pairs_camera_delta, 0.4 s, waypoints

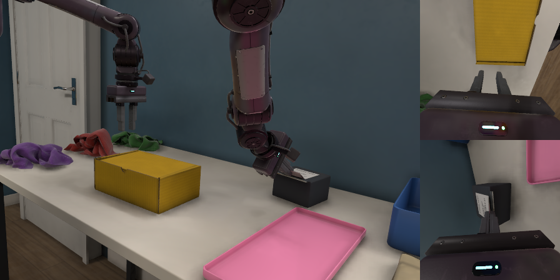R 211 82 875, 57 49 66, -47 85 -23, 0. L -250 -41 970, -5 98 19, -62 11 -78, 28. Base. Camera 330, 6 -98 -19

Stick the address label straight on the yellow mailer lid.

R: position x=+8 y=-57 z=-6 rotation rx=+0.2 ry=+0.1 rz=-0.1 | L: position x=+0 y=+0 z=+0 | base forward=+0 left=+0 turn_left=+0.0
